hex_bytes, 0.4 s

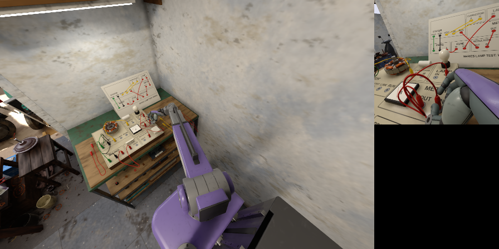R -300 744 660, -55 67 -50, -67 0 74, 6, tips 17 30 104, 18 67 105, 6 36 86, -8 31 77, -18 32 69. Base. Head -42 50. Camera 1673, 0 76 65, 100 0 0

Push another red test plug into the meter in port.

7E47FE6FE800800800ED4800800800800800800800800800800800800800800800801800803800800
